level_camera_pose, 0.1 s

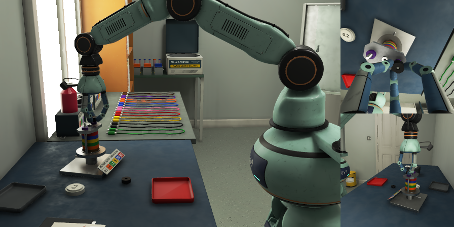R -266 347 1223, 0 100 1, 35 -1 94, 21, tips 0 -17 146, 10 17 146, -18 0 145. Base. Camera 516, 0 26 96, 100 0 0
R433587556500600501535499594021t500500500i500500500m500500500 B500500500

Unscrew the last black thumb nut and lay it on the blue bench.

R433587556500600501533499594006t500521488i484466481m531503484
